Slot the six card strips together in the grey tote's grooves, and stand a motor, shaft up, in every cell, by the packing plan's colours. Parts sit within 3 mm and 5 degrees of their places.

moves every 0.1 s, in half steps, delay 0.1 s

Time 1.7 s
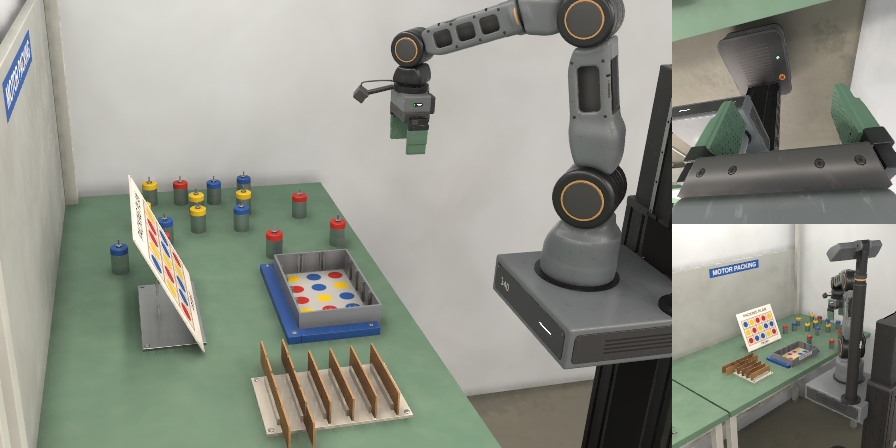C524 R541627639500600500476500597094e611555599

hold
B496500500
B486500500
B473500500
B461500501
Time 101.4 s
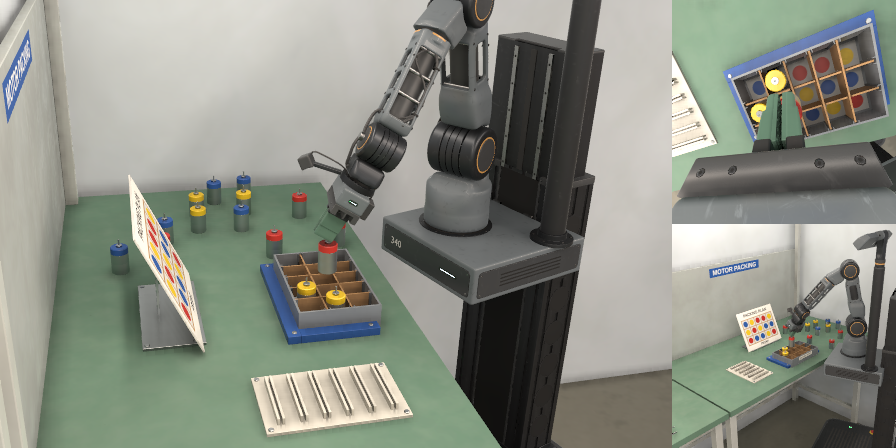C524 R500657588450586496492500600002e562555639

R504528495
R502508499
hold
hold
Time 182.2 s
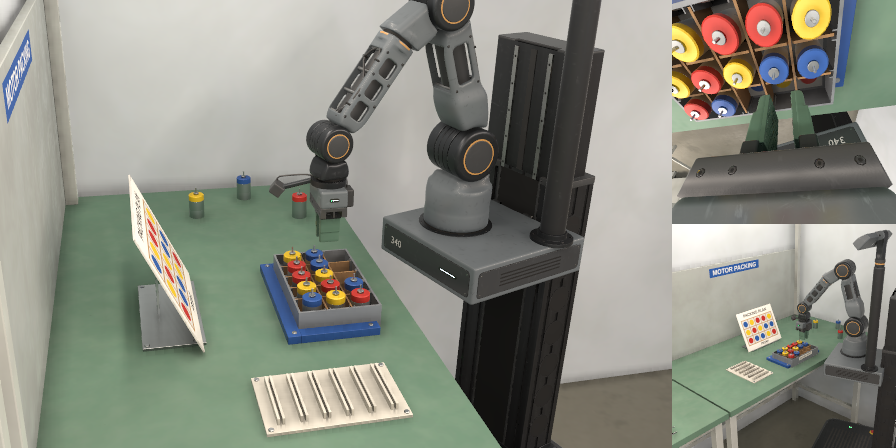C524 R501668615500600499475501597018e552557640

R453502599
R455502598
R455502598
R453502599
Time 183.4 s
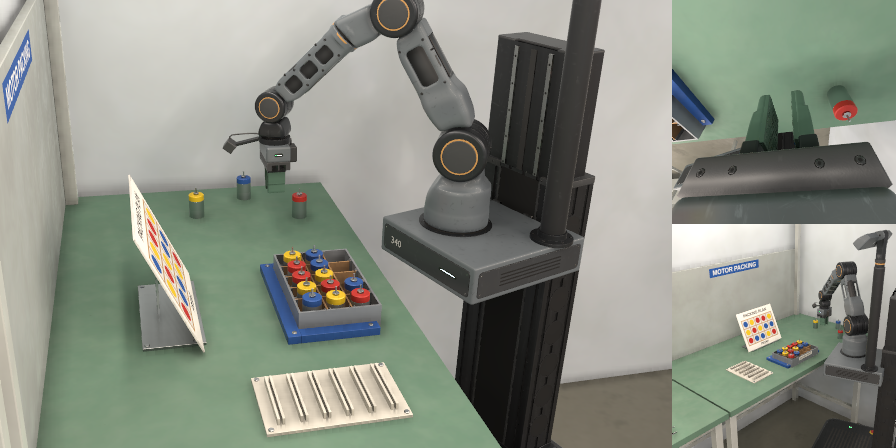C524 R470667679501600499475501597018e533564660

R452502597
R453504596
R453504596
R453502599
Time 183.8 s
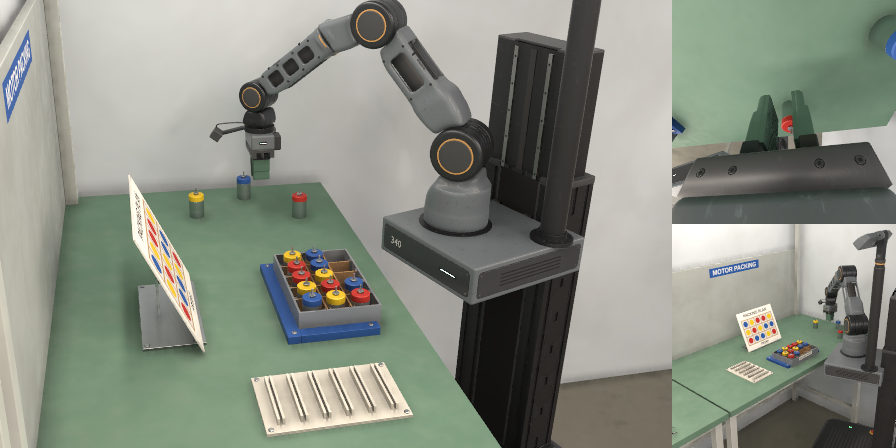C524 R459668700501600500475501597018e525572670

R453502599
R455504595
R456508589
R466518568
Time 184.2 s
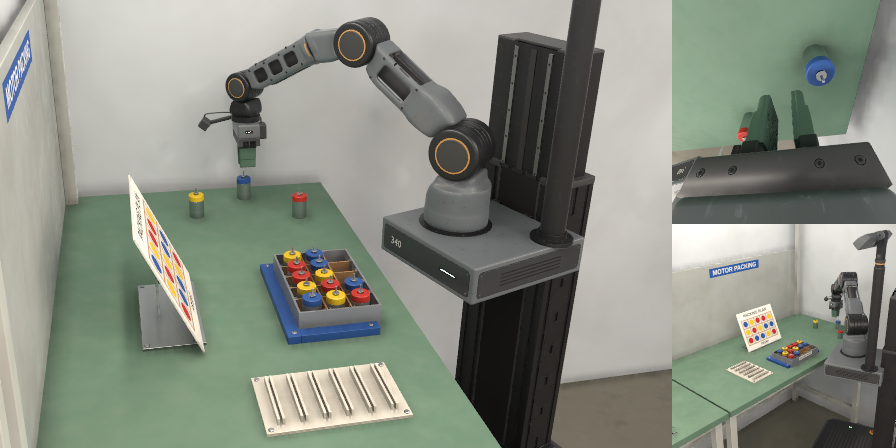C524 R449668721501600500475501597018e517584681

R478526543
R489520519
hold
hold
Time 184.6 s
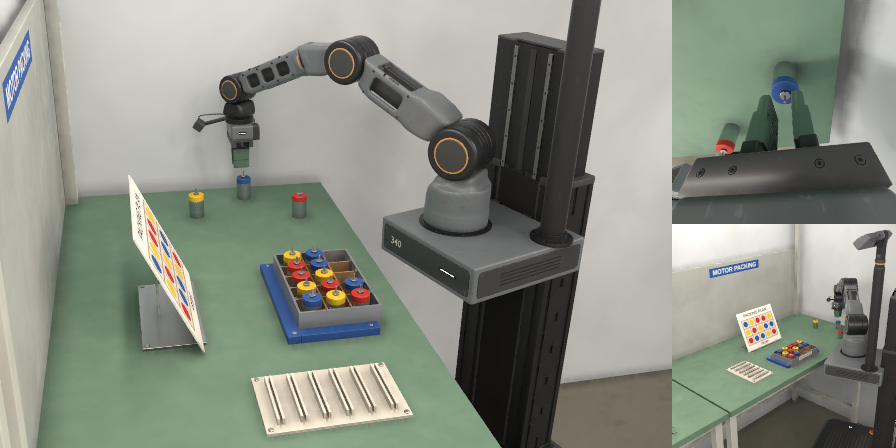C524 R445672730501600500475500597018e512595687

hold
hold
R499512498
R499526498
R499532498
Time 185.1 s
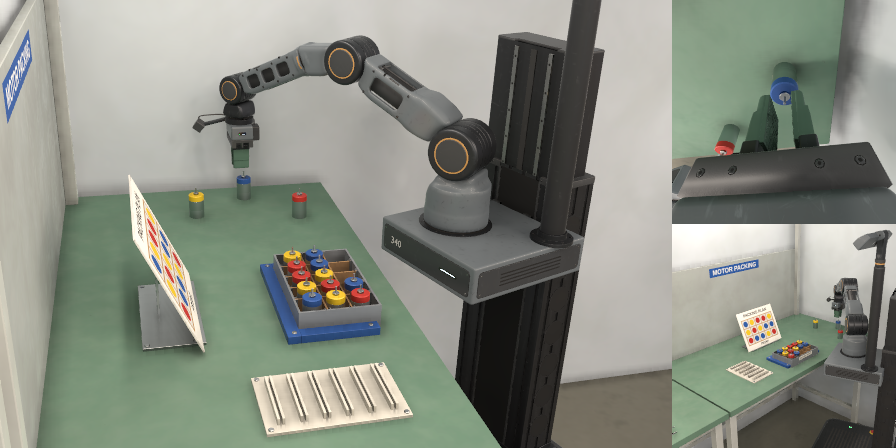C524 R445672729500600500475500597018e512595687

R498526501501500502500
R500516500
hold
hold
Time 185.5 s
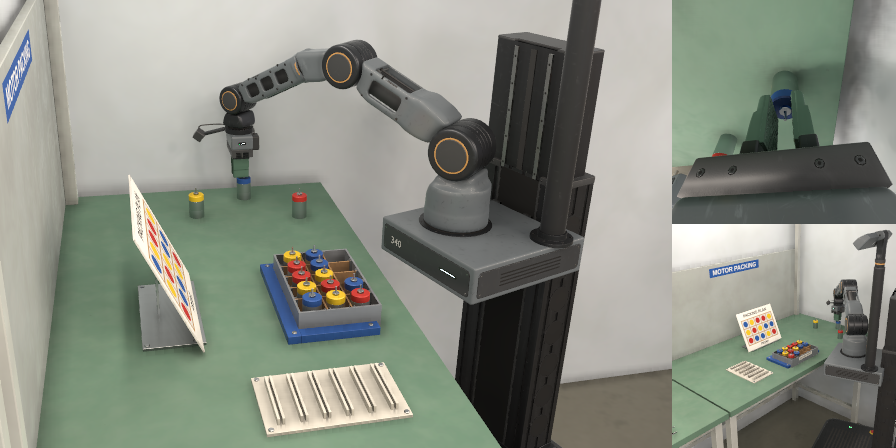C524 R444678729500600500475500597018e511598688

R500498500500500500482
hold
hold
hold
hold
